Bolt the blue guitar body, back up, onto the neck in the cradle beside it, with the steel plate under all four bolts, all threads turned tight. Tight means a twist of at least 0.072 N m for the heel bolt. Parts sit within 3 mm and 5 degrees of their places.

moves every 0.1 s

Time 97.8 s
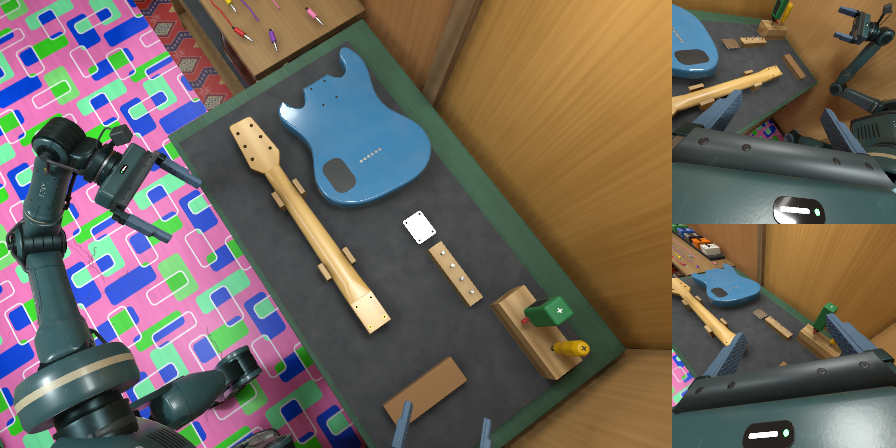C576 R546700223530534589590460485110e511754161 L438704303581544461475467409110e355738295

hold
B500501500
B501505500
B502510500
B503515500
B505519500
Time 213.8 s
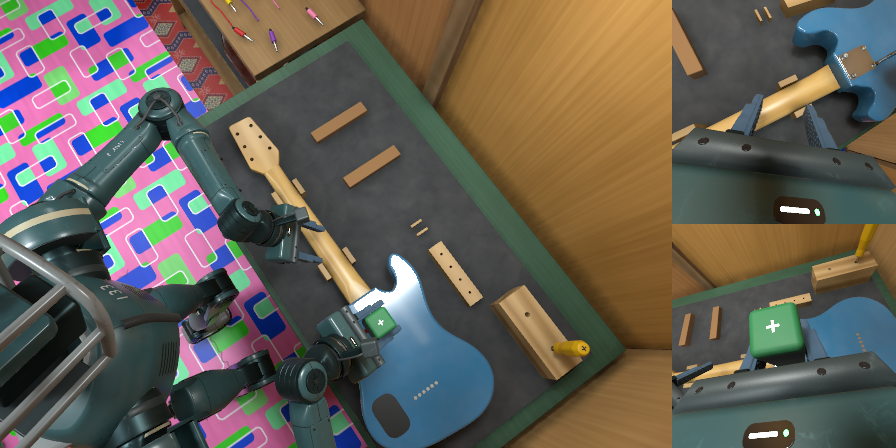C576 R526722260566560546557500418042e503707163 L494756300564576496495499400056e415728361

hold
hold
hold
hold
hold
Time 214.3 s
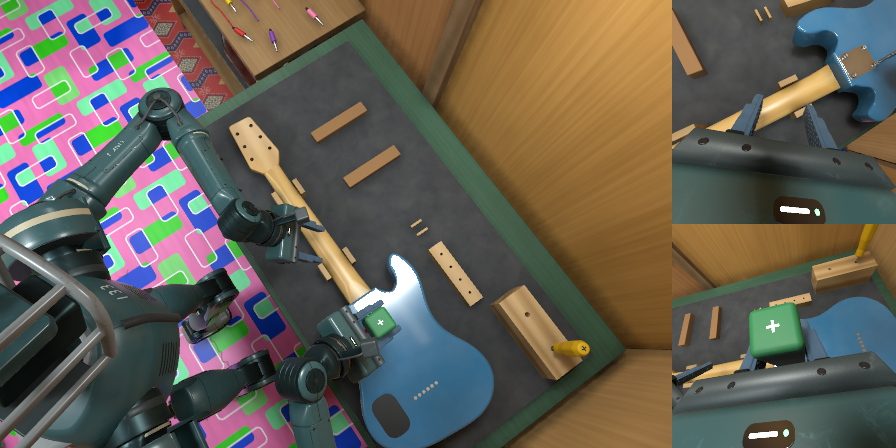C576 R526722260566560546557500418042e503707163 L494756300564576496495499400056e415728361

hold
R501507500
hold
R501507500
hold
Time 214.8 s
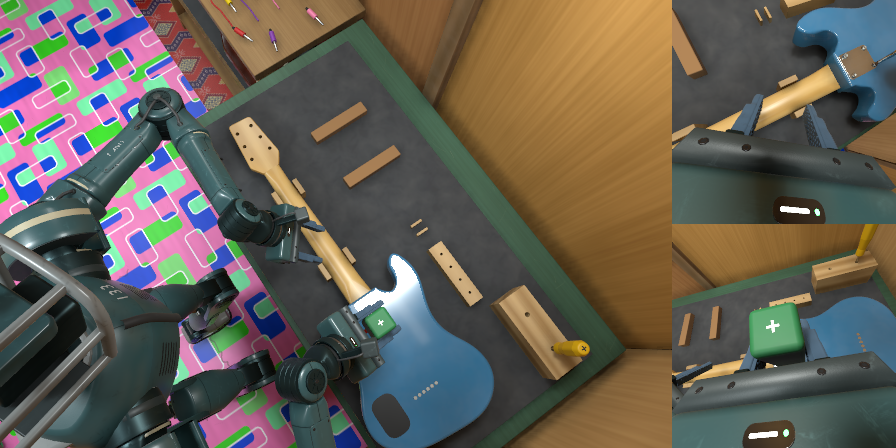C576 R526723260566560546557500418042e503708163 L494756300564576496495499400056e415728361

hold
hold
hold
R501507500
hold
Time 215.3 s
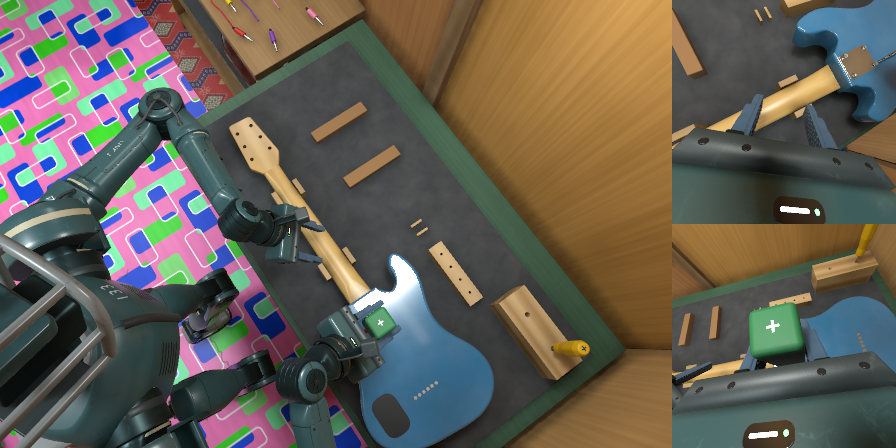C576 R526723260566560546557500418042e503708163 L494756300564576496495499400056e415728361

hold
hold
hold
hold
R501507501
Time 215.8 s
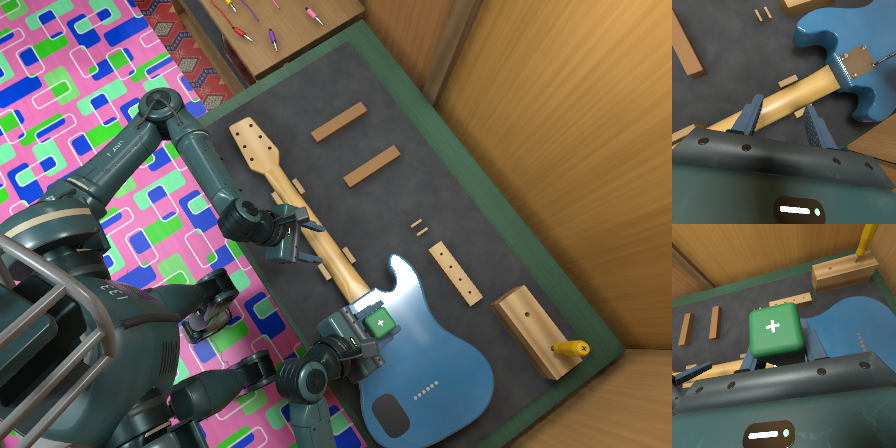C576 R526723260566560546557500418042e503708163 L494756300564576496495499400056e415728361

hold
hold
hold
hold
hold
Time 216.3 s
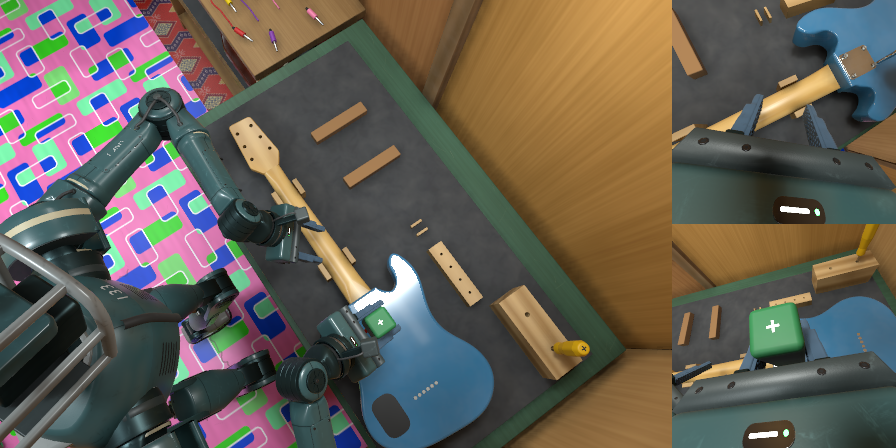C576 R526723260566560546557500418042e503708163 L494756300564576496495499400056e415728361

R501507500
hold
hold
hold
hold
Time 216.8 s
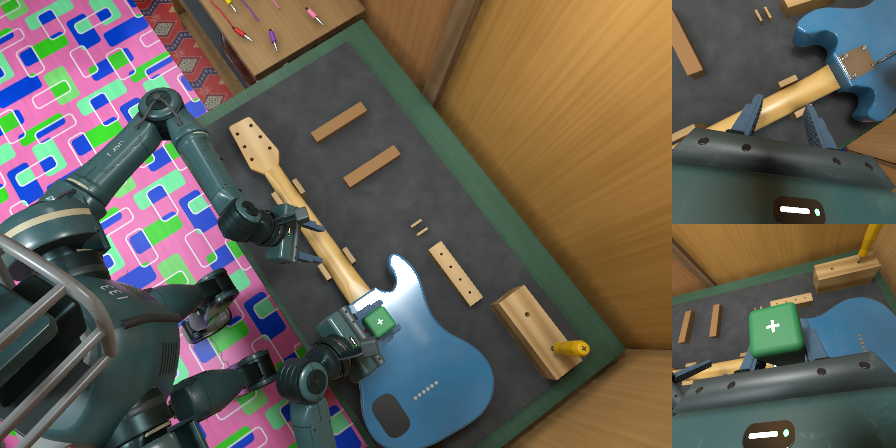C576 R526723261565560547559499419042e503708163 L494756300564576496495499400056e415728361

hold
hold
hold
hold
hold
R501508500
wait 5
R502507500
R502504500
R501500500500501501500
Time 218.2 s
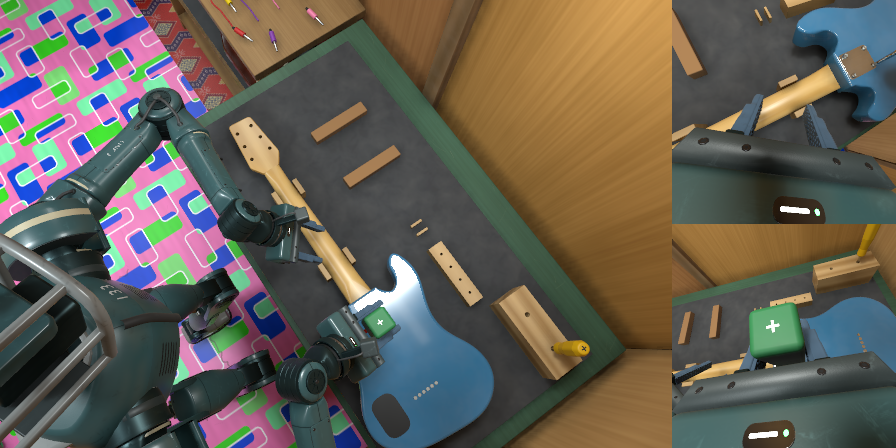C576 R526723260566560546558499419042e503708163 L494756300564576496495499400056e415728361

R501499500500499501500
R500497501500496501500
R500495501500495500500
R499493501500494500500
hold
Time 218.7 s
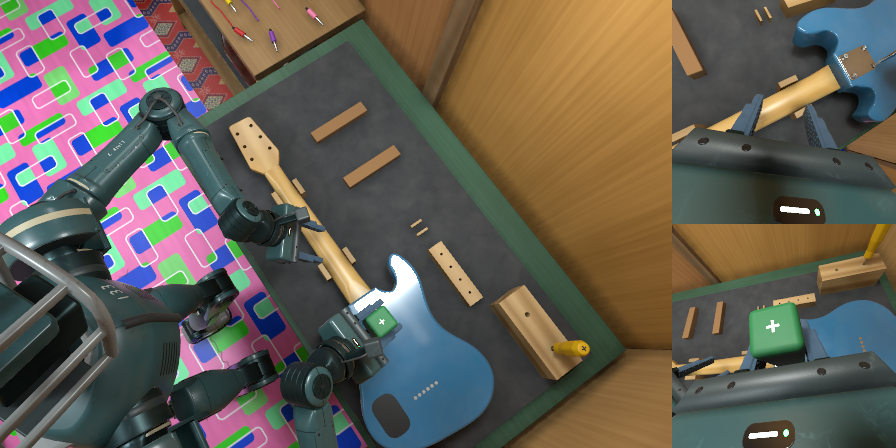C576 R526722261562561550563500423042e502708161 L495756300564576496495499400056e415728361

hold
hold
R500495507500501499500
R500492515500503500500
R501494524500504500500
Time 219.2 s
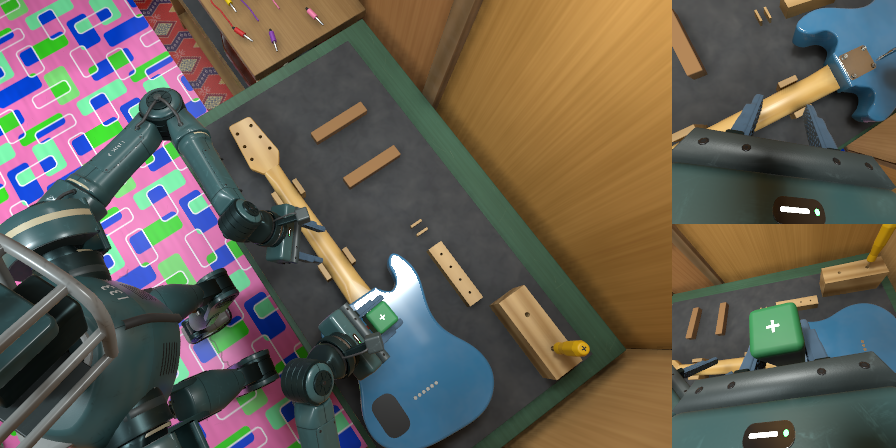C576 R527720264562560550563500422042e504707165 L495756300564576496495499400056e415728361

R501498530500505500500
R501499529500504500500
R500499524500503500500
R500499513501502499500
hold
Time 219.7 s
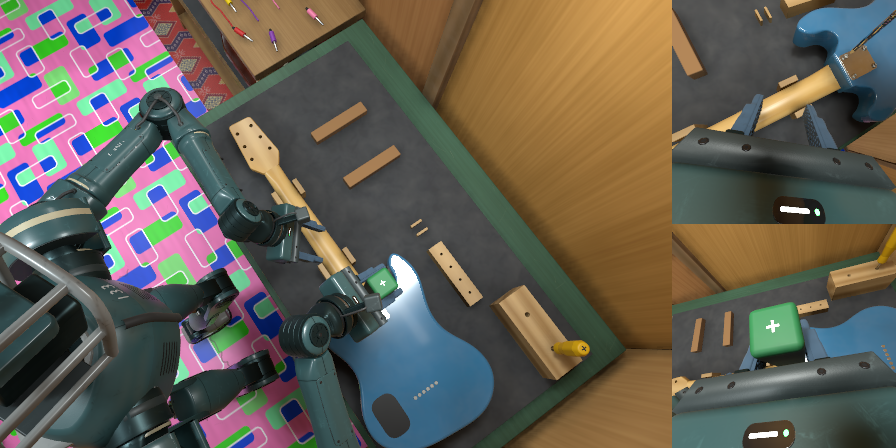C576 R527719276565561546558500418042e509705181 L495756300564576496495499400056e415728361

R500500499500500500500
hold
hold
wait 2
R498501501
R498503501
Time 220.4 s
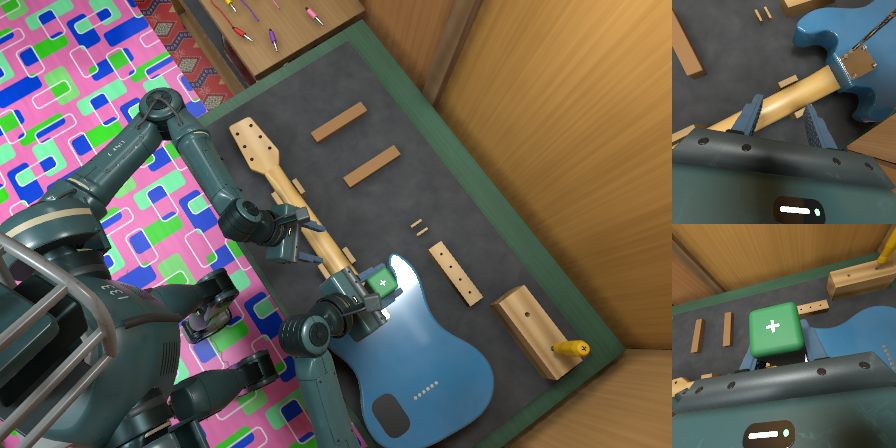C576 R527720276565560546557500418042e509705181 L495756300564576496495499400056e415728361

R499505500
R501505498
R501505498
R501504499
R500503500
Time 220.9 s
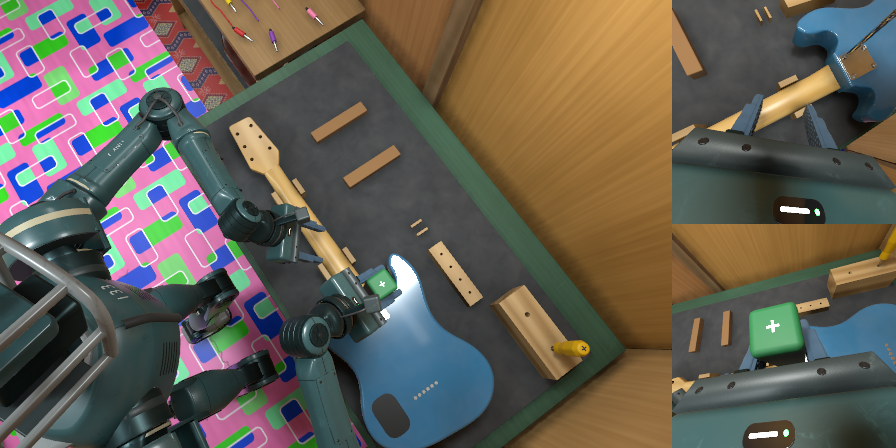C576 R527722276565560546557500418042e509707180 L495756300564576496495499400056e415728361

hold
hold
R500504500
R500506501
R500507501
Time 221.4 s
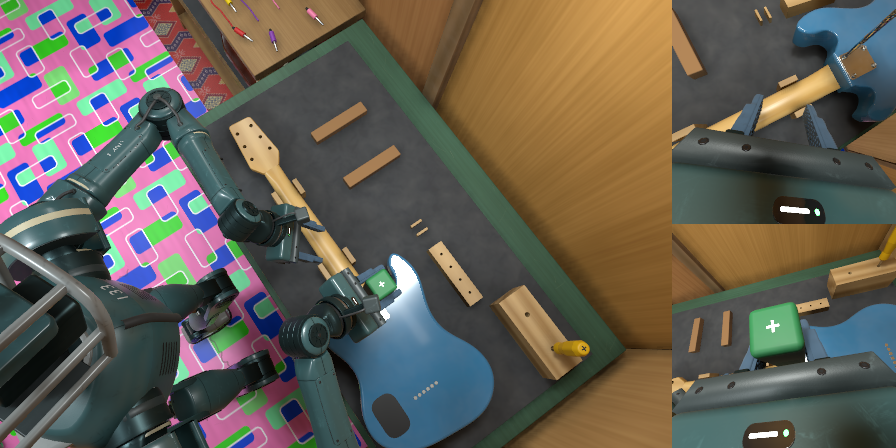C576 R527722276566560546557500418042e509707180 L494756300564576496495499400056e415728361

hold
R501508500
hold
hold
R501508501
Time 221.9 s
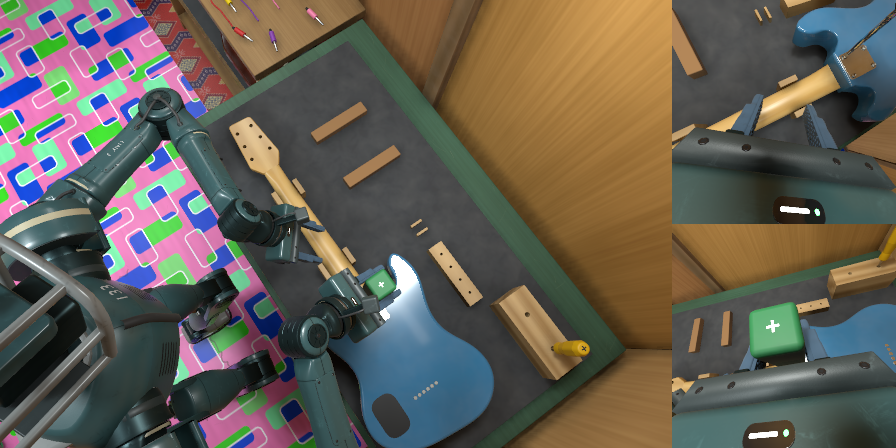C576 R527722276566559546557500418042e509707180 L494756300564576496495499400056e415728361

hold
hold
hold
hold
hold
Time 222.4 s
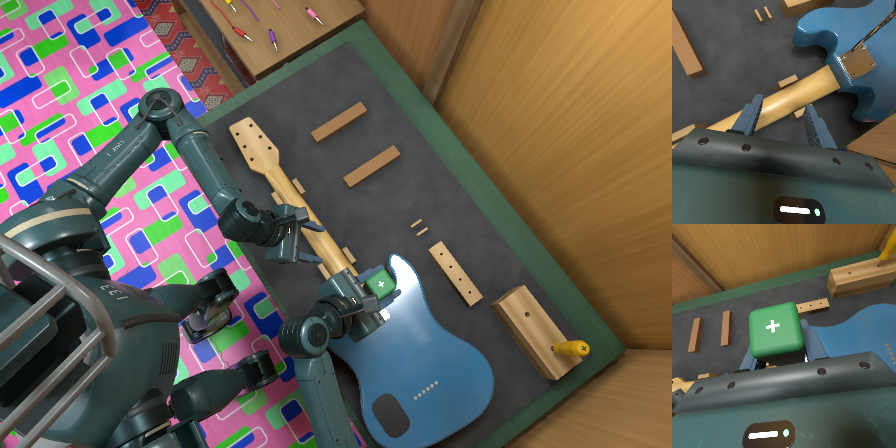C576 R527722276566560546557500418042e509707180 L494756300564576496495499400056e415728361

hold
hold
hold
hold
R500507500
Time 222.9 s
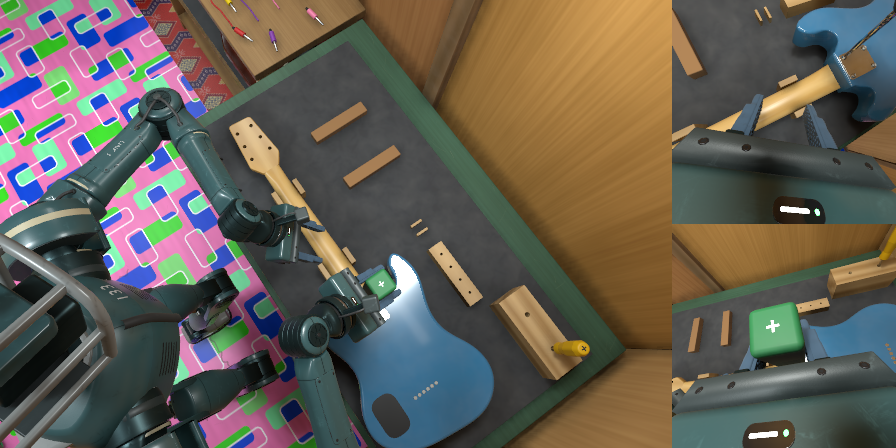C576 R527723276566560546557500418042e509707180 L494756300564576496495499400056e415728361

hold
R501507501
R501507501
hold
hold
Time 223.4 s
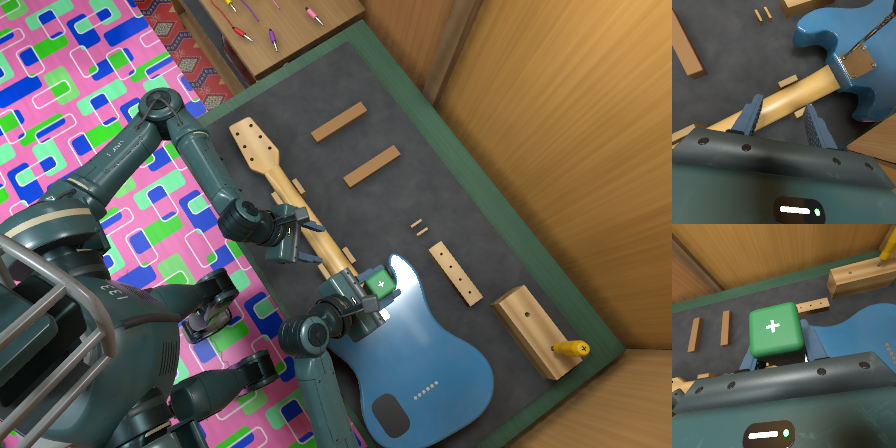C576 R527723276566560546557500418042e509707180 L494756300564576496495499400056e415728361

hold
R501507500
hold
hold
R501507501
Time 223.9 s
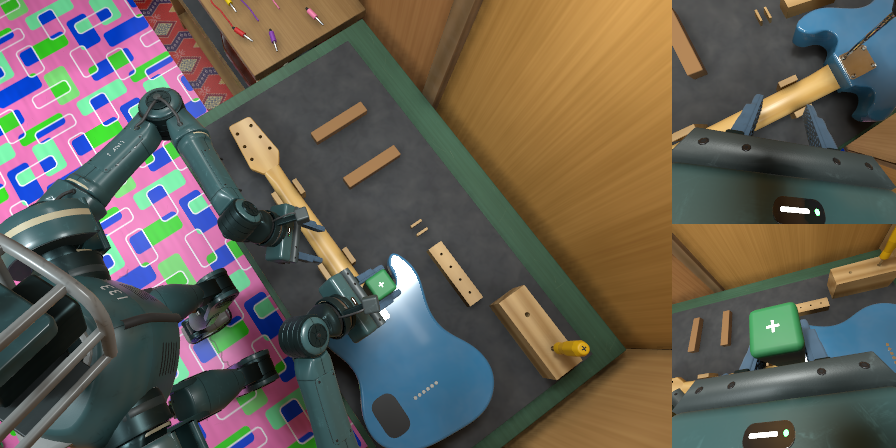C576 R527723276566560546557500418042e509707180 L494756300564576496495499400056e415728361

hold
hold
hold
hold
R500507500
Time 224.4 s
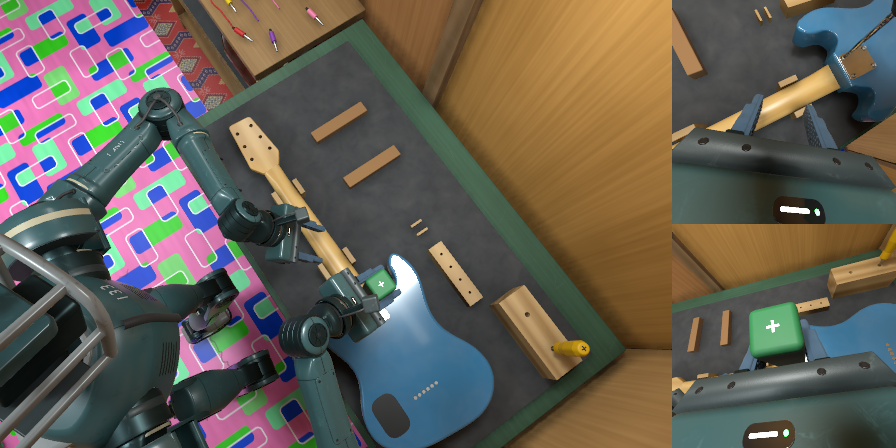C576 R527723276566560546558500418042e509707180 L494756300564576496495499400056e415728361

hold
R501507500
hold
hold
hold
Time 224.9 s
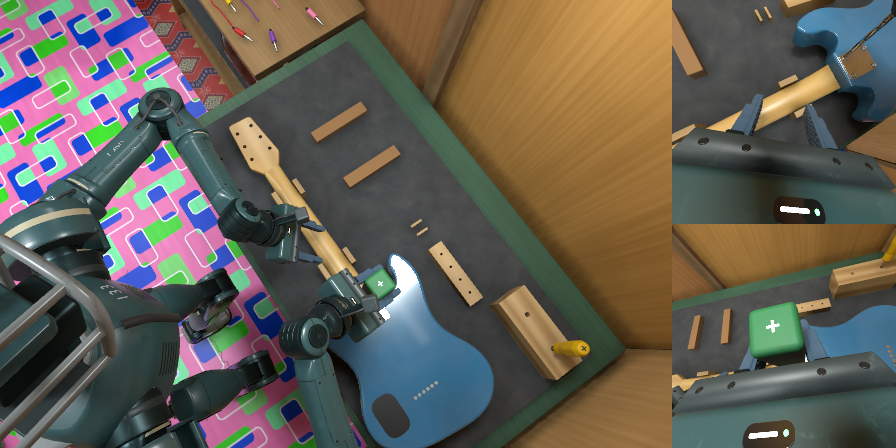C576 R527723276565560547559500419042e509708180 L494756300564576496495499400056e415728361

hold
R501508500
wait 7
R501504501
R501501501
R501499501500499501500e499495499
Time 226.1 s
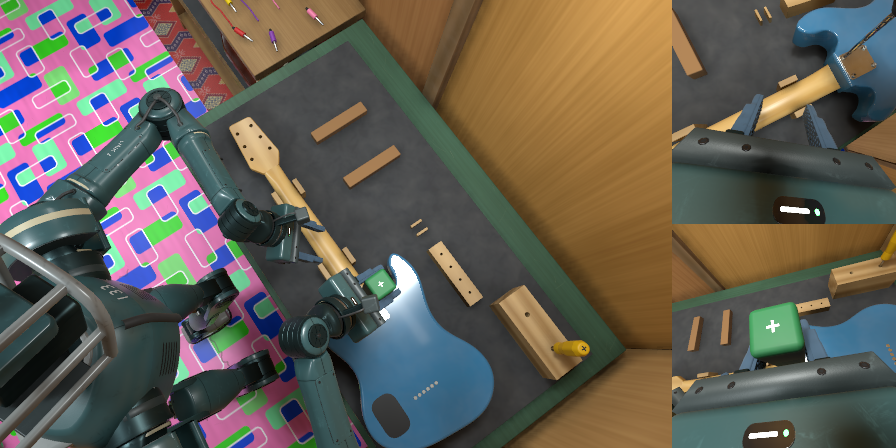C576 R527723276565560547558500419042e509708180 L495756300564576496495499400056e415728361

R500498501500497501500
R499495501500495500500
R499493501500494500500
R499494500
hold
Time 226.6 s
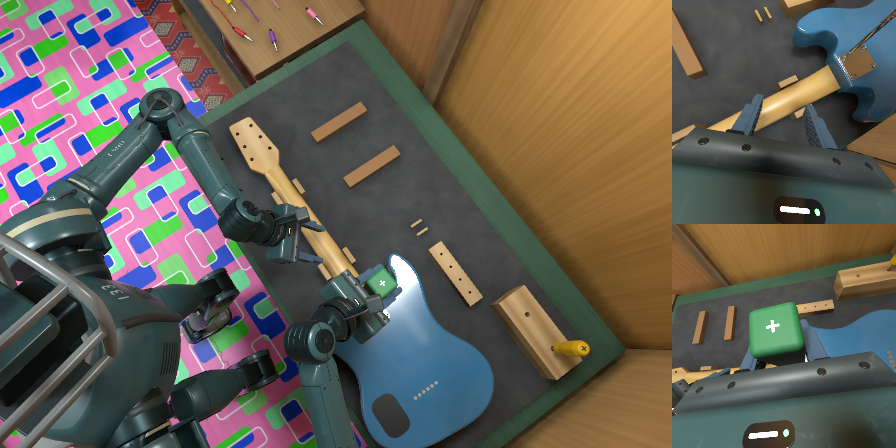C576 R527721277561561551564500423042e508706177 L495756300564576496495499400056e415729361

hold
hold
R509497499
R521495498
R538496495500501500500
R549499493501502500500
